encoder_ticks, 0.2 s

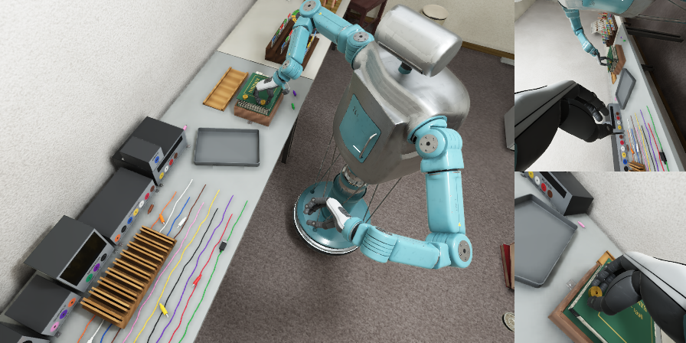R joints 84 83 -106 137 29 -76 103, 375 -374 129, 0 1 -100, 83 -56 -1, 17, tips 15 30 124, 24 61 125, 6 62 125. L joints 27 61 -1 107 114 -73 -94, 468 293 301, 60 -33 -73, 25 94 -21, 15, tips 15 -32 125, 24 -62 125, 6 -62 126. Torso joints 325. Base. Camera 778 594 1110, -22 -51 -83, -95 31 5
2999,2996,840,3610,2377,1179,3220,17,15,30,124,24,61,125,6,62,125,2355,2737,2035,3263,3344,1214,984,15,15,-32,125,24,-62,125,6,-62,126,325,0,0,2048

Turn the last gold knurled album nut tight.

3014,2878,846,3574,2480,966,3482,2,18,44,120,23,56,123,6,56,122,2355,2737,2036,3262,3345,1214,983,15,15,-32,125,24,-62,126,6,-62,126,324,0,0,2048
